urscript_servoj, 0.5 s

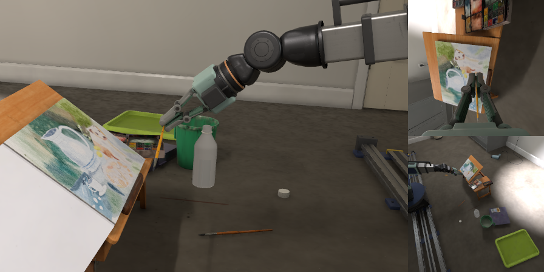R joints 14 76 49 49 15 -28 -120, 749 -146 333, 76 -6 -65, -65 -13 -74, 2. Torso joints 122. Base. Camera 645 830 614, 3 -95 -30, -100 -6 7
servoj([0.2441, 1.3348, 0.049, 0.049, 0.2551, -0.4939, -2.0887])
rq_move(250)
set_torso([0.122])
set_base([0.000, 0.000, 0.0000])

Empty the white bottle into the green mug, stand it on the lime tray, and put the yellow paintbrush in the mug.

servoj([0.2000, 1.4434, 0.034, 0.034, -0.0863, -0.6135, -1.9724])
rq_move(255)
